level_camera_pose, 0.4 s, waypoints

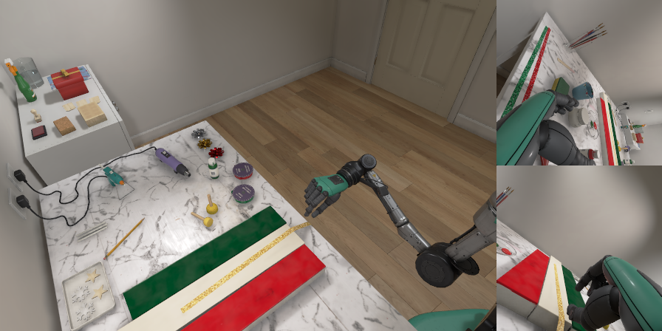R 129 732 560, -61 71 -35, -60 -70 -38, 13, tips 15 27 124, 15 66 126, 6 44 74, -10 40 66, -22 39 60. L 365 675 -74, -54 -6 84, 79 -37 48, 96, tips 15 12 123, 21 -106 124, 4 -106 125, -13 -107 122, -28 -104 102. Camera 1583, -5 68 73, 100 8 0
R532683390439571465440430462013t500500500i500500500m500500500r500500500l500500500 L591669232446494584579463548096t500500500i500500500m500500500r500500500l500500500

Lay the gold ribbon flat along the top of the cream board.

R499683373451579464436439454013r500501500
